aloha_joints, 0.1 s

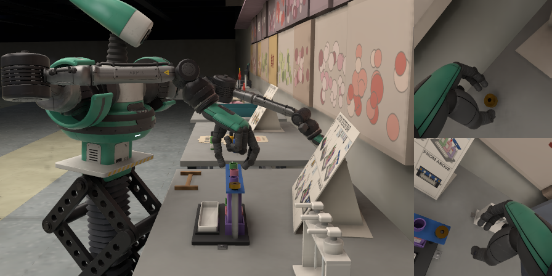R joints 127 70 -117 112 81 -57 34, 518 -261 1065, 0 0 -100, 98 21 0, 38, tips 15 20 125, 24 74 125, 7 74 126, -10 40 66, -22 40 59. L joints 85 63 -97 72 77 -38 23, 611 445 885, 0 0 -100, -100 -10 0, 44, tips 15 -18 124, 24 -77 125, 7 -76 125, -10 -41 66, -21 -39 60. Torso joints 284. Base. Camera 880 -1198 1297, -41 90 -17, 91 41 -1
[1.485, 1.099, -1.699, 1.250, 1.338, -0.664, 0.397, 0.46, 0.015, -0.018, 0.124, 0.024, -0.077, 0.125, 0.007, -0.076, 0.125, -0.010, -0.041, 0.066, -0.021, -0.039, 0.060, 2.210, 1.216, -2.037, 1.958, 1.421, -0.998, 0.592, 0.40, 0.015, 0.020, 0.125, 0.024, 0.074, 0.125, 0.007, 0.074, 0.126, -0.010, 0.040, 0.066, -0.022, 0.040, 0.059, 0.284, 0.000, 0.000, 0.000]

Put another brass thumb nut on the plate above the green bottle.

[1.488, 1.081, -1.753, 1.230, 1.346, -0.616, 0.413, 0.27, 0.015, -0.029, 0.124, 0.024, -0.066, 0.125, 0.007, -0.067, 0.125, -0.011, -0.040, 0.066, -0.021, -0.040, 0.059, 2.209, 1.216, -2.038, 1.958, 1.420, -0.997, 0.592, 0.40, 0.015, 0.021, 0.125, 0.024, 0.074, 0.125, 0.006, 0.074, 0.125, -0.010, 0.040, 0.066, -0.022, 0.040, 0.059, 0.284, 0.000, 0.000, 0.000]
